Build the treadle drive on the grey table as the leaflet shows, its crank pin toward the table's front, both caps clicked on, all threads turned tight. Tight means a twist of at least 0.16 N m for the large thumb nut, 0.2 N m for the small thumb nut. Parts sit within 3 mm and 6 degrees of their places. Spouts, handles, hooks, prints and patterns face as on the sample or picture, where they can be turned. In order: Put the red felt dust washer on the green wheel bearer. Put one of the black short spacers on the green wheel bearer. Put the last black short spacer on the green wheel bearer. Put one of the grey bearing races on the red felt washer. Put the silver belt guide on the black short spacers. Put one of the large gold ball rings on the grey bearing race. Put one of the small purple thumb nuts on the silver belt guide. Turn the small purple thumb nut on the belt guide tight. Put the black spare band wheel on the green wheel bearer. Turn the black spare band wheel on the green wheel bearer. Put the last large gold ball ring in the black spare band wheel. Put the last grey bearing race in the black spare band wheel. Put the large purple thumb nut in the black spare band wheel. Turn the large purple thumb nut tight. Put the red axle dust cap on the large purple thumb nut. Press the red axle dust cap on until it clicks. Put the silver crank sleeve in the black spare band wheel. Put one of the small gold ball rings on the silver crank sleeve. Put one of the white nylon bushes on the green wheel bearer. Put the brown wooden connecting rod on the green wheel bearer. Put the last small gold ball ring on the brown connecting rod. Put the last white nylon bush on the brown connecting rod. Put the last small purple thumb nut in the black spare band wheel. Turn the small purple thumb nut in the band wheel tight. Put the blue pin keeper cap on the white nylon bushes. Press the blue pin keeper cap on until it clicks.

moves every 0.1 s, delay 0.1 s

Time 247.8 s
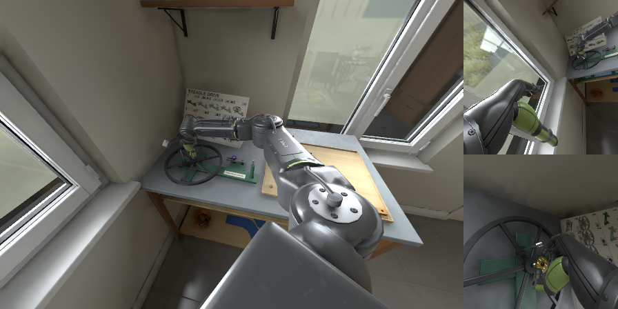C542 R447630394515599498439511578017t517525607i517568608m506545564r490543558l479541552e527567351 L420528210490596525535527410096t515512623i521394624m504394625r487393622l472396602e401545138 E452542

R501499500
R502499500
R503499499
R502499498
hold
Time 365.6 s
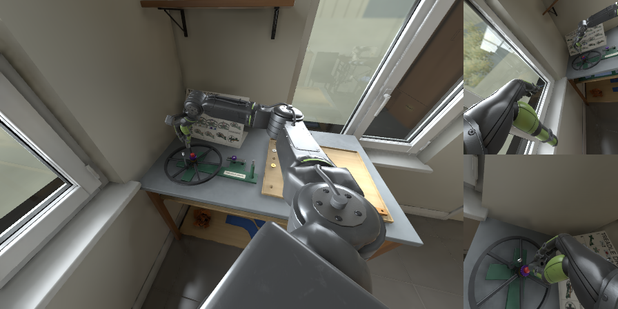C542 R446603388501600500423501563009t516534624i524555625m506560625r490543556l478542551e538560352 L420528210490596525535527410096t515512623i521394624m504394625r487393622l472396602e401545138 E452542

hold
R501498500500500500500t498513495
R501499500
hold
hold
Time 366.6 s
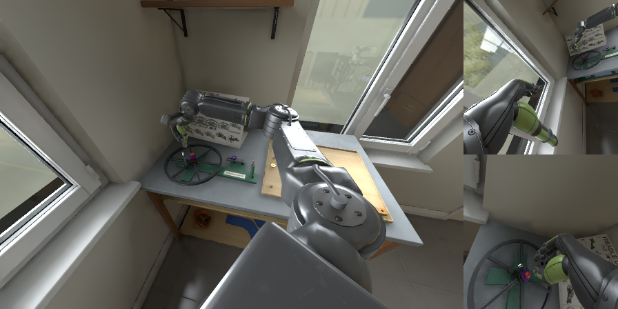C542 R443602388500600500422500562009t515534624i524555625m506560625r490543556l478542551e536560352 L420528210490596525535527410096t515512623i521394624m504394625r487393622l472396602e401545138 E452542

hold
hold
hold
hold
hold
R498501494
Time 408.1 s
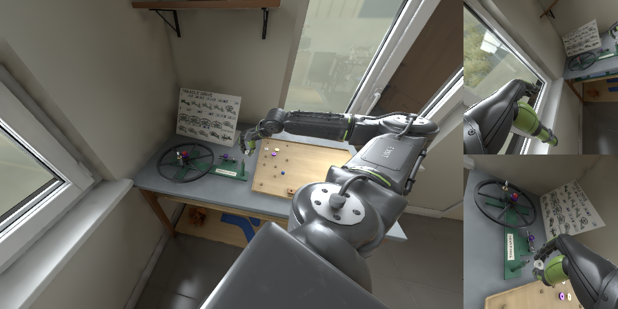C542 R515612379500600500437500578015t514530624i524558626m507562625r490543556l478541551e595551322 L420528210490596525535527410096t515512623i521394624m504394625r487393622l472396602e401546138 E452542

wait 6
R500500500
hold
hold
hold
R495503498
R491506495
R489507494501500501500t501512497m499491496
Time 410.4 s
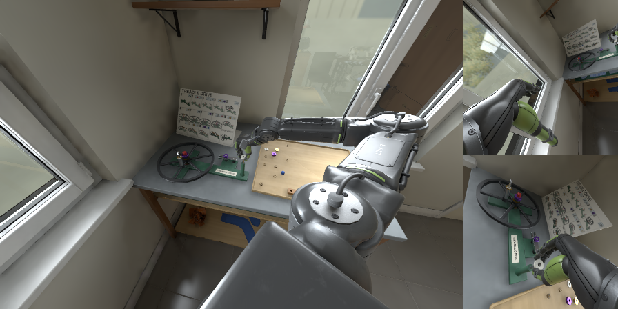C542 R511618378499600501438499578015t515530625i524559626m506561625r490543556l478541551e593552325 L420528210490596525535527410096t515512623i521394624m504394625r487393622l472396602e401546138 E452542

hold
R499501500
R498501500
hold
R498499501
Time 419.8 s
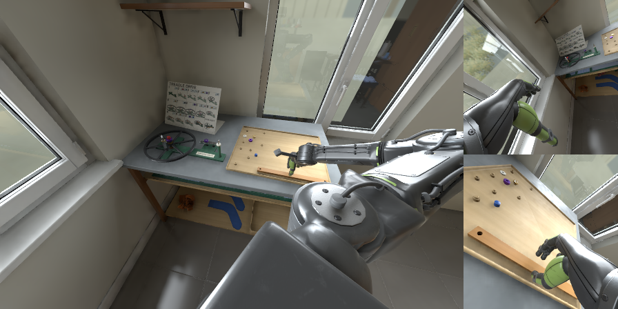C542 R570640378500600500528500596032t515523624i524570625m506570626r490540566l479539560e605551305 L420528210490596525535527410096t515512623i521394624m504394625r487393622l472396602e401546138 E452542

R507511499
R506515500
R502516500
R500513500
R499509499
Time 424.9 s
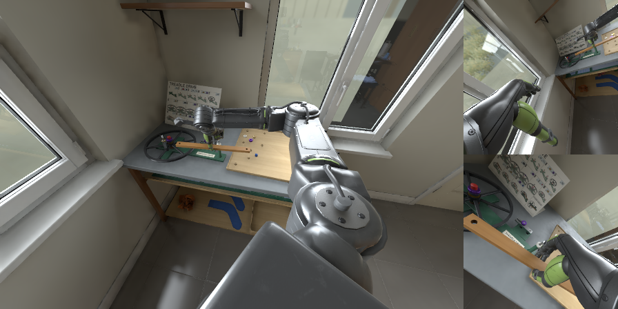C542 R476610388500600500512500599021t514528624i523563625m506563625r490542556l478542551e550557351 L420528210490596525535527410096t515512623i521394624m504394625r487393622l472396602e401546138 E452542

hold
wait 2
R501499499
R502499499
hold
hold
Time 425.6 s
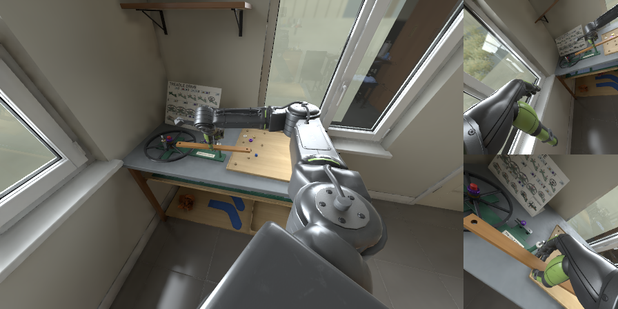C542 R476610388500600500512500599021t514528624i523563625m506563625r490542556l478542551e550557351 L420528210490596525535527410096t515512623i521394624m504394625r487393622l472396602e401546138 E452542

hold
B503500500
B512498500
B525496500
B538495500
B547494500
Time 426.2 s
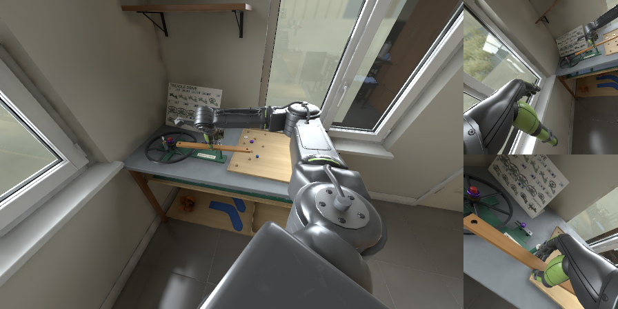C542 R476609389499600500512500599021t514528624i523563625m506563625r490542556l478542551e546557355 L419528211489596525535528411096t515512623i521394624m504394625r487393622l472396602e398546142 E452542

B551492500
B552492501
B549493501
B542494500
B532495500
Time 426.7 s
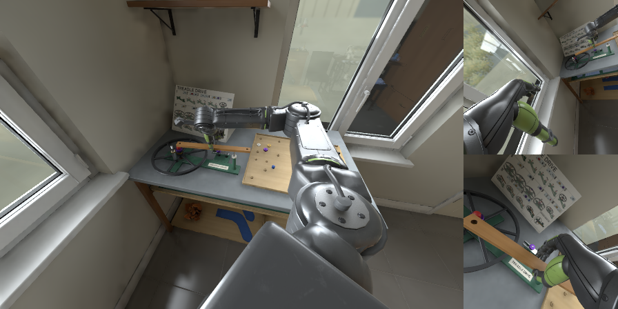C542 R477611388500600500512500599021t514528624i523563625m506563625r490542556l478542551e551557350 L420528210490596524535526410096t515512623i521394624m504394625r487393622l472396602e402546137 E452542

B520497500
hold
hold
hold
hold
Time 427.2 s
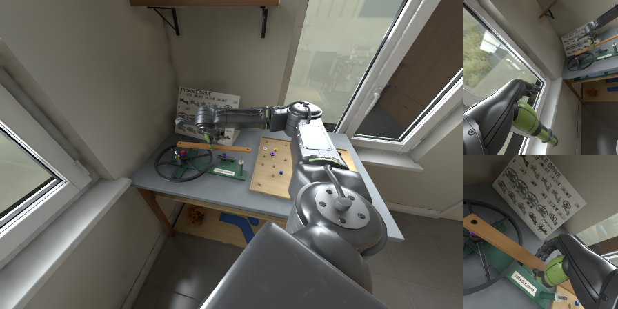C542 R477610387500600500512500599021t514528624i523563625m506563625r490542556l478542551e552557349 L421528209490596525535527410096t515512623i521394624m504394625r487393622l472396602e402546137 E452542

hold
hold
hold
hold
hold
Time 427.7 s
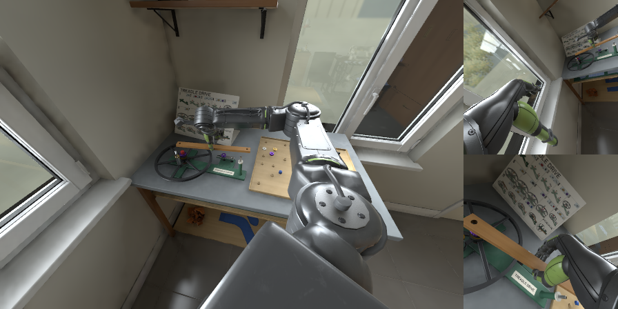C542 R476610388500600500511500599021t514528624i523563625m506563625r490542556l478542551e550557350 L420528210490596525535527410096t515512623i521394624m504394625r487393622l472396602e402546138 E452542

hold
hold
hold
R495499497500500499500
R490499494500501498500
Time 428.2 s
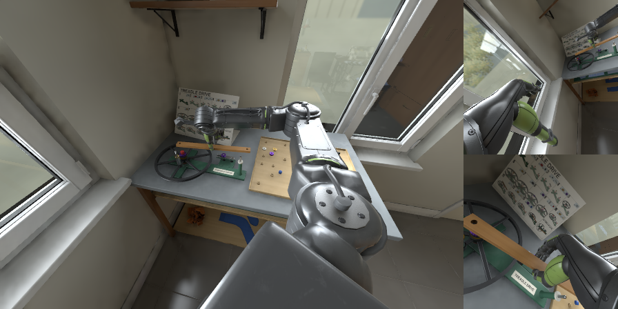C542 R476610388500600500512500599021t514528624i523563625m506563625r490542556l478542551e550557351 L420528210490596525535527410096t515512623i521394624m504394625r487393622l472396602e401546138 E452542

R487499492499501497500
R487499492499501497500
R489500493500500498500
R493501495500500498500
R498504498
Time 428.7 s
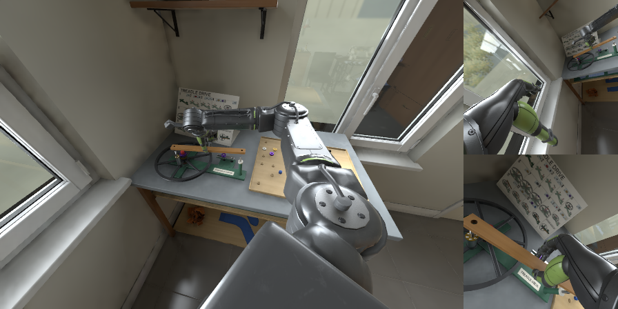C542 R470611384505600499513500599021t514528624i523563625m506563625r490542556l478542551e542558352 L420528210490596525535527410096t515512623i521394624m504394625r487393622l472396602e402546138 E452542

R500505499
R501503499
hold
hold
R500499500
hold
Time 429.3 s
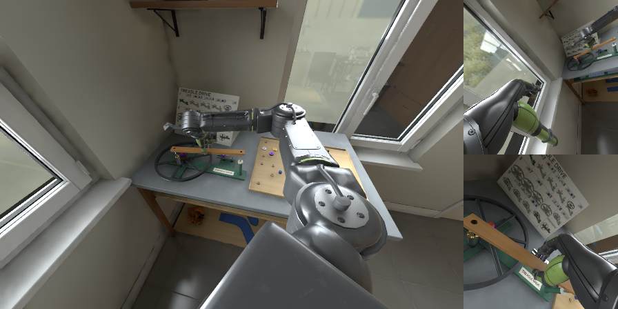C542 R470613384506600499513501599021t514528624i523563625m506563625r490542556l478542551e541558352 L420528210490596525535527410096t515512623i521394624m504394625r487393622l472396602e401546138 E452542

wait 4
R501500500
R501501500
hold
R500500499
hold
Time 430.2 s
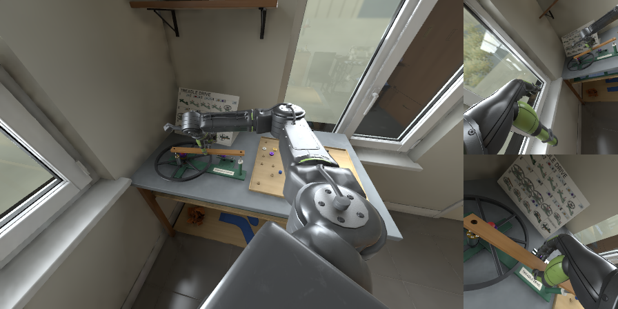C542 R470613384506600499513501599021t514528624i523563625m506563625r490542556l478542551e540559352 L420528210490596525535527410096t515512623i521394624m504394625r487393622l472396602e401546138 E452542

R501500499
R502500499
R502500499
R501500500
R501500501
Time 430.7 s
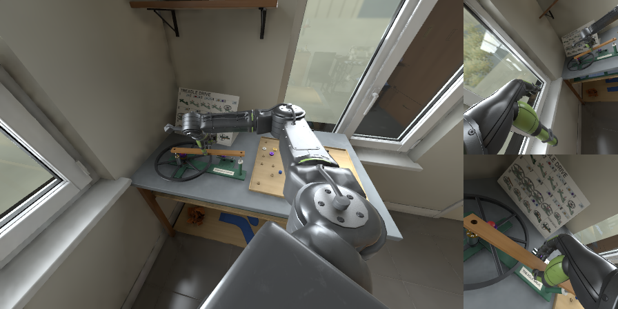C542 R470614384506600499513501599021t514528624i523563625m506563625r490542556l478542551e541559352 L420528210490596525535527410096t515512623i521394624m504394625r487393622l472396602e401546138 E452542

R500501500
R500502499
hold
hold
hold
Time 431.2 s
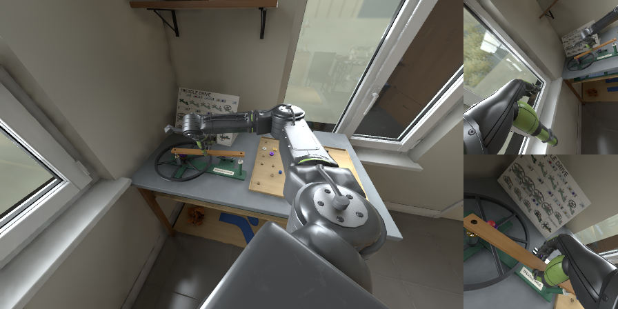C542 R470615384506600499513501599021t514528624i523563625m506563625r490542556l478542551e541559352 L420528210490596525535527410096t515512623i521394624m504394625r487393622l472396602e401546138 E452542

hold
hold
Rt501522493i499491498r500501500
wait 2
R500501500
R499503500
R500504499
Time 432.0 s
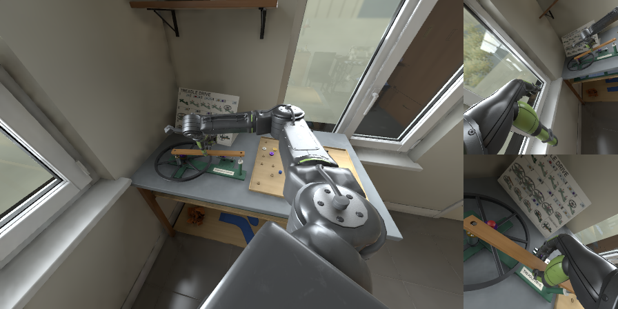C542 R469616384506600499513501599021t514528624i524563626m506564625r490543556l478542551e540560352 L420528210490596525535527410096t515512623i521394624m504394625r487393622l472396602e401546138 E452542

R500504499
R500503500
hold
R500499499
R501499498
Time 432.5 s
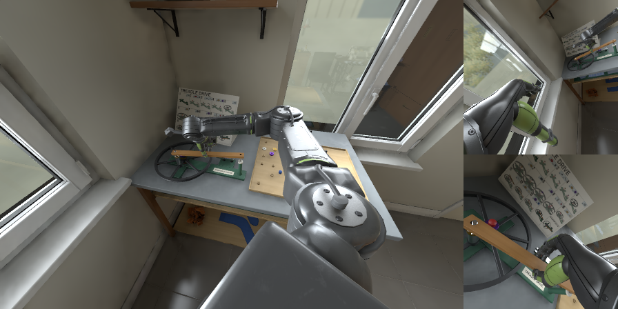C542 R469617384506600499513501599021t514528624i524563626m506564625r490543556l478542551e540560352 L420528210490596525535527410096t515512623i521394624m504394625r487393622l472396602e401546138 E452542

R502500498
hold
R502500500
R502500501
R501500502
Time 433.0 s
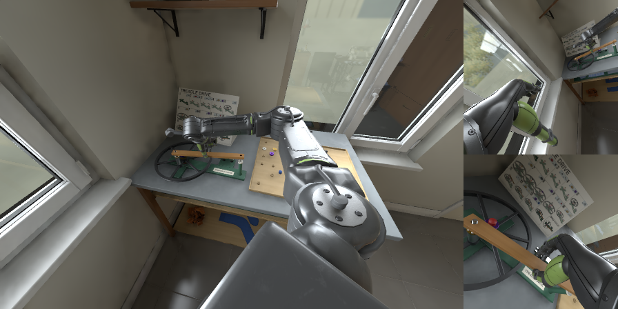C542 R469618384505600499513501599021t514528624i524563626m506564625r490543556l478542551e540561352 L420528210490596525535527410096t515512623i521394624m504394625r487393622l472396602e401546138 E452542

R500500501
R499499499
R499499499
R500500498
R501500498
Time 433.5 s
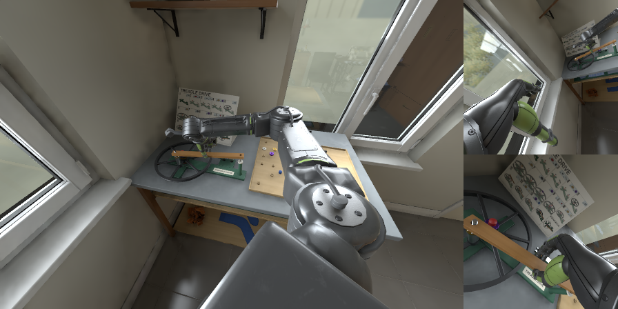C542 R469618384506600499513501599021t514528624i524563626m506564625r490543556l478542551e540561352 L420528210490596525535527410096t515512623i521394624m504394625r487393622l472396602e401546138 E452542

R502500499
hold
R501500500
R501501500
hold
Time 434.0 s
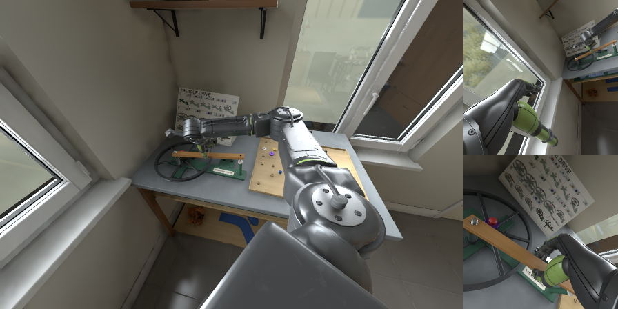C542 R469619384506600499513501599021t514528624i524564626m506564625r490543556l478542551e540561352 L420528210490596525535527410096t515512623i521394624m504394625r487393622l472396602e401546138 E452542

hold
Rt502521493i498490496m499489495
hold
hold
hold
hold
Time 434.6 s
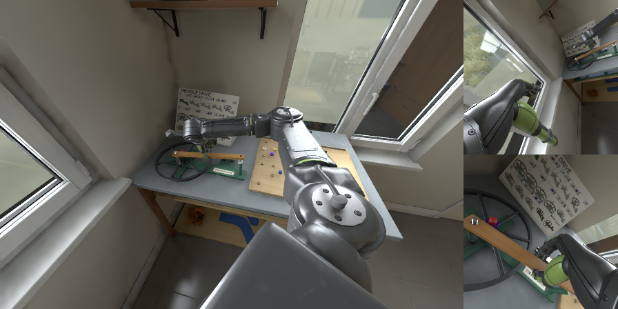C542 R469619384506600499513501599021t514528624i523563625m506563625r490543556l478542551e540561352 L420528210490596525535527410096t515512623i521394624m504394625r487393622l472396602e402546138 E452542

hold
R501502500500500502500
R501506500500500504500
R501507499500500504500
R501506499500500503500
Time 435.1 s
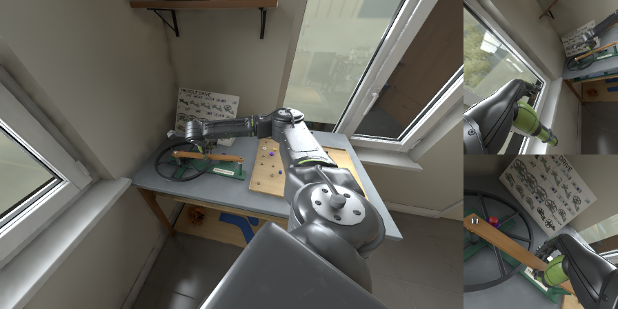C542 R469622384501600499513501599021t514528624i523563625m506563625r490543556l478542551e542562352 L420528210490596525535527410096t515512623i521394624m504394625r487393622l472396602e401546138 E452542

R501504499
hold
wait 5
Rt501511497i500495499m500494498
Rt500501500i500499500m500499500
Rt500498500i500502500m500502500
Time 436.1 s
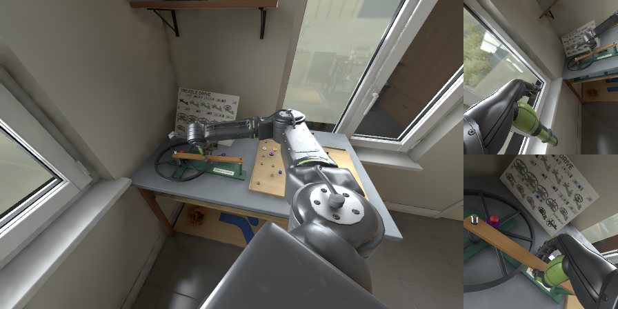C542 R469623384500600498513501599022t514527624i523564625m506564625r490543556l478542551e542563351 L420528210490596525535527410096t515512623i521394624m504394625r487393622l472396602e401546138 E452542

Rt500496500i500504500m500504500
R500499500t500495500i500506500m500507500r500499502l500499501
Rt501496500i500506500r500498504l501497503
Rt501498500r500499503l500499504
Rt501500500r500499506l500499503
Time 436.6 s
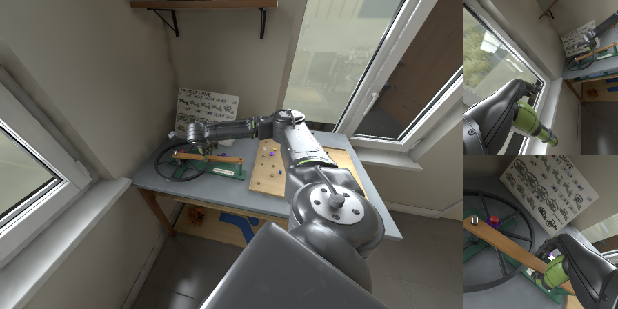C542 R469623384500600498513501599035t515521624i523571625m506571625r490541559l479540554e542563351 L420528210490596525535527410096t515512623i521394624m504394625r487393622l472396602e401546138 E452542

Rr500499505l500501504
Rr500499505l501499504
Rr500500502l501499504
Rr500500502
hold
R501494500t500503500i500499500m500499500
